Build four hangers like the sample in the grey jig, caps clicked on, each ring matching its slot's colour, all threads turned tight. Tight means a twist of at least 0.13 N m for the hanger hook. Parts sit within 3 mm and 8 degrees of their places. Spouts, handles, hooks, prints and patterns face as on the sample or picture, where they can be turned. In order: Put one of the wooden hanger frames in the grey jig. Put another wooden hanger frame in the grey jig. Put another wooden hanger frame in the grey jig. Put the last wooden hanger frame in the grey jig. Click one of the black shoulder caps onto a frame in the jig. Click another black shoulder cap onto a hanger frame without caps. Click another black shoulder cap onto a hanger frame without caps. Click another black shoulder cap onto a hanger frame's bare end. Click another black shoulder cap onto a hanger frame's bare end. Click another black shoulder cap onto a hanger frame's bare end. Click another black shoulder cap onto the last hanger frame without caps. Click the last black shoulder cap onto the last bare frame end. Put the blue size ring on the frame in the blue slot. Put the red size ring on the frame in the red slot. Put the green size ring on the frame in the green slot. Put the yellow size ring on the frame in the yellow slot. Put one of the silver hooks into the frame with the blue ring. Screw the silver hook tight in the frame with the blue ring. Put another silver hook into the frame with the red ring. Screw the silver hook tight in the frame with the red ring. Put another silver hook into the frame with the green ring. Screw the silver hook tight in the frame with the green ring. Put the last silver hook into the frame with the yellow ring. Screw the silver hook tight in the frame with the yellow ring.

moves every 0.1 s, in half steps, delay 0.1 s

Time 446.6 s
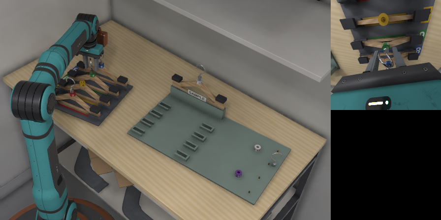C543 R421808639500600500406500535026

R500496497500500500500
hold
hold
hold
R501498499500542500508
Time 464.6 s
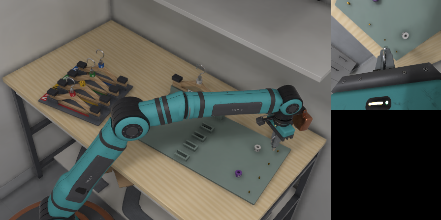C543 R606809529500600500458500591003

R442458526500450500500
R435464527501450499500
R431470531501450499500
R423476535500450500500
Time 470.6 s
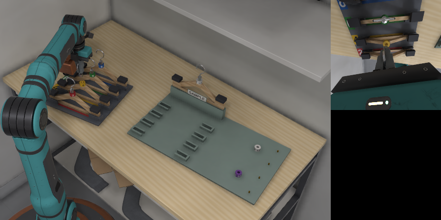C543 R411800623500600500594500466003

hold
hold
R503498497
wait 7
R500510497
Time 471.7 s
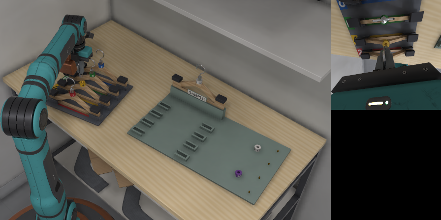C543 R412800623500600500594500466003

R502520496
R502530496
R500532497
R500526497
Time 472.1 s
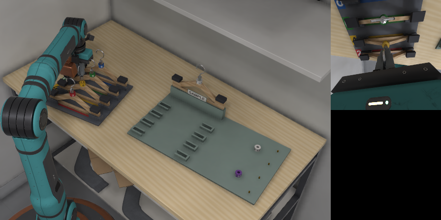C543 R412803622500600500594500466003

R500520497
R500514497
R500512497
hold
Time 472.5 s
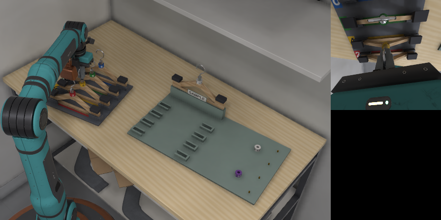C543 R412807622500600500594500466003

hold
hold
R501504499500544500500
R501502499500588500500
R501502499500622500500
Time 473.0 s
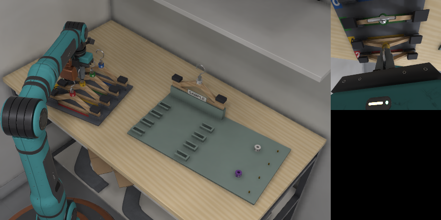C543 R412807622500600500592500462003

R500502497500634500500
R500502497500638500500
R500502497500638500500
R500502497500638500500
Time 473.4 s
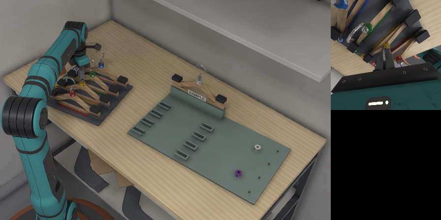C543 R412807622500600500545500411003

R500502497500640500500
R500502497501640499500
R500502497501640499500
R500502497501640499500
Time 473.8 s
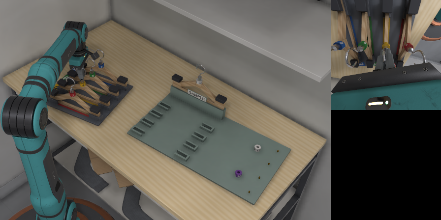C543 R412807622500600500468500405003

R500502497500640500500
R500502497500638500500
R500502497500638500500
R500502497501638499500
